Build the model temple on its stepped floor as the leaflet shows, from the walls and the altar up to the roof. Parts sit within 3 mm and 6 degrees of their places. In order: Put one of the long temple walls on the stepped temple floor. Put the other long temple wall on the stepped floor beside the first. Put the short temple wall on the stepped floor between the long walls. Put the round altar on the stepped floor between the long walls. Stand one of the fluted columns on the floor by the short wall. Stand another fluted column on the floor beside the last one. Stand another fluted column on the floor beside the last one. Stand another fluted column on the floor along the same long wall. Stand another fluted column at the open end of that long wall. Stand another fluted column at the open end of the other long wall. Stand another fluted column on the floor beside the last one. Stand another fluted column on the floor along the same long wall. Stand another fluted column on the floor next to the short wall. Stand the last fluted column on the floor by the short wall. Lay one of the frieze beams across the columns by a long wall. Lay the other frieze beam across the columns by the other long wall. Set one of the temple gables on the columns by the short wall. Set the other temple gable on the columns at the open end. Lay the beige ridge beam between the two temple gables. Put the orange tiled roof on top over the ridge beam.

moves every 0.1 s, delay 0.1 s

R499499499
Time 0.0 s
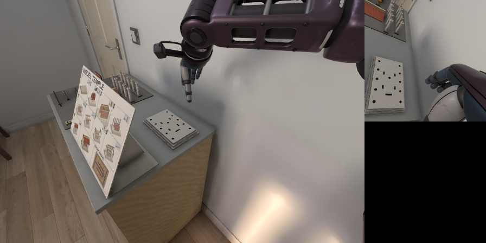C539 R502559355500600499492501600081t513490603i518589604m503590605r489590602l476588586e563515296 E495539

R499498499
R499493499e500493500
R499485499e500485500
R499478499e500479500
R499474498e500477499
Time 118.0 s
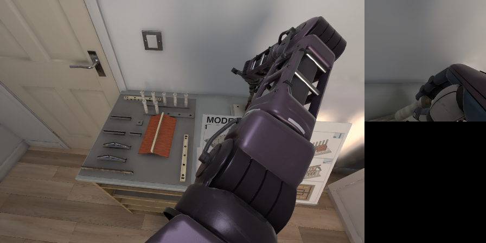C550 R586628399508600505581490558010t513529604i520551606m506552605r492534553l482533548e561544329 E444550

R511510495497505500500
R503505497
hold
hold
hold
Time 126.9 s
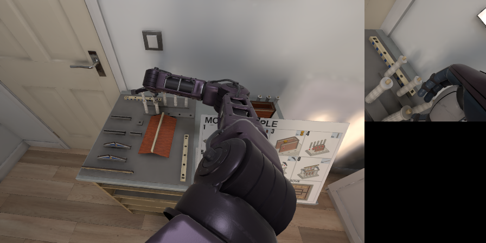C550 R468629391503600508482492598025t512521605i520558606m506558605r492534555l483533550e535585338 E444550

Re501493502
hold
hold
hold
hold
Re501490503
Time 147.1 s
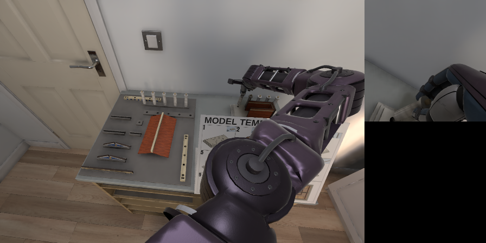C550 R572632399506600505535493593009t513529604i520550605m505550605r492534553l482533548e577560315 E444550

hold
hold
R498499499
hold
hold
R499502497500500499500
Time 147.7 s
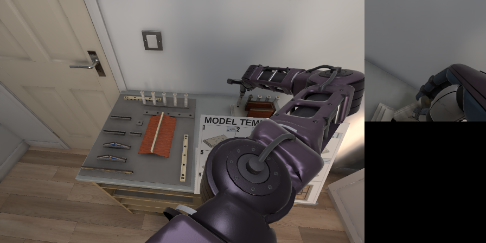C550 R571632399506600505535493593009t513529604i520550605m505550605r492534553l482533548e577561316 E444550

R498504495500500498500
R498504496
hold
R499501500
R499501499
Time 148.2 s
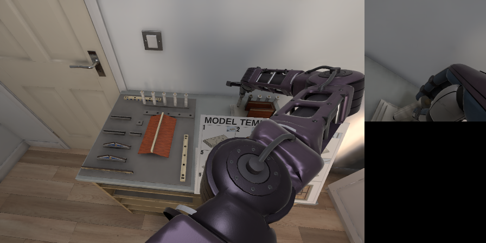C550 R571633398508600505535493593009t513529604i520550605m505550605r492534553l482533548e577561315 E444550

R499502499
R499503499
hold
hold
hold
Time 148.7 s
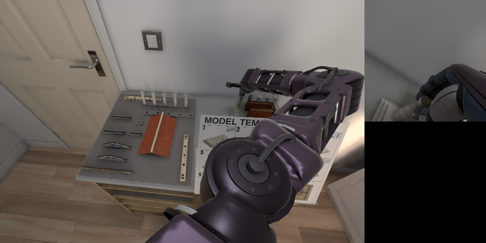C550 R571635398508600505535493593009t513529604i520550605m505550605r492534553l482533548e577561316 E444550

R498501499
R499502499t500502500i500499500
R499502500t500501500m500499500
Rt500499500i500501500m500501500
R498500499t500497500i500503500m500503500
Rt500495500i500506500m500506500
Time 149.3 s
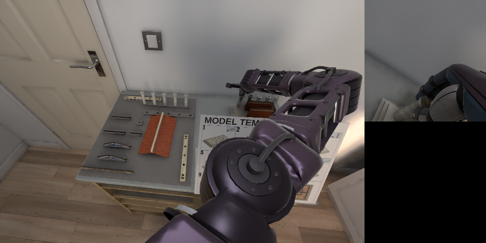C550 R571636398508600505535493593010t513528605i520551605m505550606r492534553l482533548e576561316 E444550

Rt500494500m500506500r500500501l500500501
Rt500496500r500500502
Rl500500501
Rl500500501
hold
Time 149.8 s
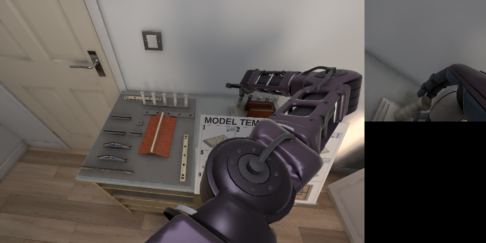C550 R571636398508600505535493593023t513522605i520557605m505557605r492534555l482533550e577561316 E444550

hold
Rr500500501l500499501
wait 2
R499495499
R499489499
R499483499
R497479499t500499500i500501500m500501500
R487476498501498499500
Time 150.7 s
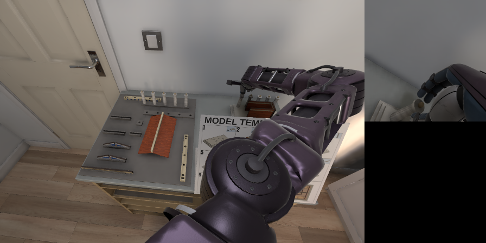C550 R571631398508600505535493593023t513522605i520557605m505557605r492534556l482532550e578560315 E444550

R474476496502495498500
R458482496502491498500
R446489498500489499500e493500509
R441495501497489500500e485502519
R439497504494489501500e479501525
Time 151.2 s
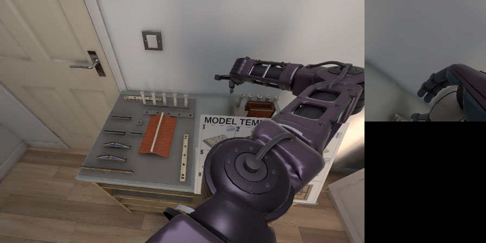C550 R553622397509599507523491597025t513521605i520558605m505558606r492534556l482532550e578558315 E444550

R440500507493490501500e474502527
R440501508493490501500
R441501509494491501500
R441502509496490502500
R445504507501490502500
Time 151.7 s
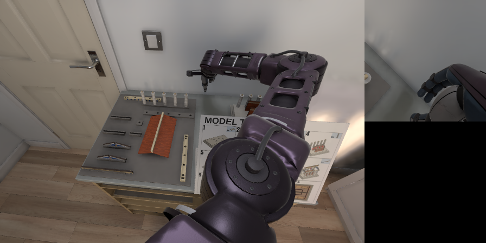C550 R523622401507600497506502600025t513521605i520558605m505558606r492534556l482532550e564559328 E444550

R451507504505491502500
R466511500507493502500
R479514498507495502500
R491511497
hold
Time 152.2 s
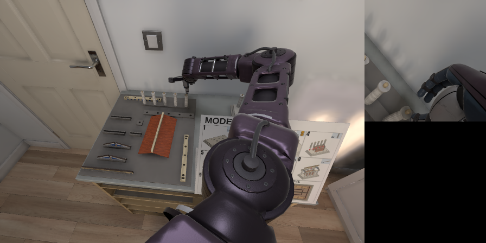C550 R504628402504600506493494600025t513521605i520558605m505558606r492534556l482532550e553560336 E444550

R500500499
hold
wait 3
R501499499
hold
hold
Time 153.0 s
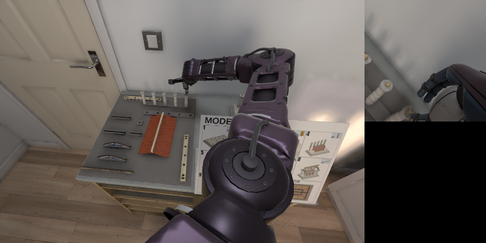C550 R504628402504600507493494600025t513521605i520558605m505558606r492534556l482532550e553560336 E444550

hold
R499508498
R499517498
R499521499
R499520499t500506500i500495500m500494500
R499514499
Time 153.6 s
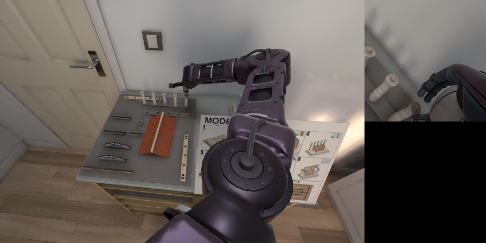C550 R504634402504600507493494600025t513521605i520558605m505558606r492534556l482532550e551561337 E444550

R499507498t500506500i500494500m500494500
R500503498t500505500i500494500m500494500
Rt500505500i500494500m500494500
Rt500505500i500494500m500494500
Rt500504499i499498499m500498499r500500499
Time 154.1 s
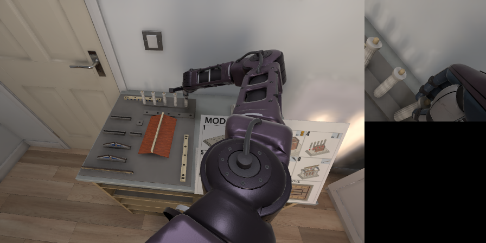C550 R504638402504600507493494600010t513528605i520550606m505549606r492534556l482532550e549562338 E444550

Rr500500498l500501498
hold
Rr500500498
R499496499
R499490499m500499499
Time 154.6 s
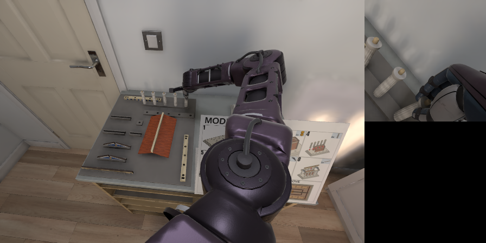C550 R504638402504600507493494600009t513528605i520550605m505549606r492534554l482533548e550562337 E444550

R500482499500503501500
R502474499499507501500
R506471498497511500500t500503499
R512475495496515500500
R518483492496518500500
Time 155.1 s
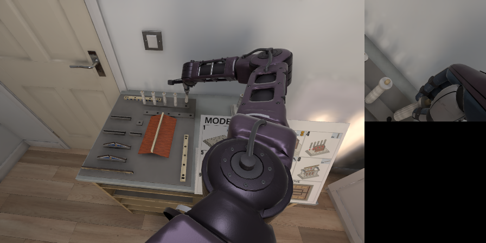C550 R505629402503600504502495600009t513528605i520550605m505550605r492534553l482533548e553560336 E444550

R525490489496519500500
R529495486497519500500
R532500483498519500500
R533502482498519500500
R532504482499519500500e515501489
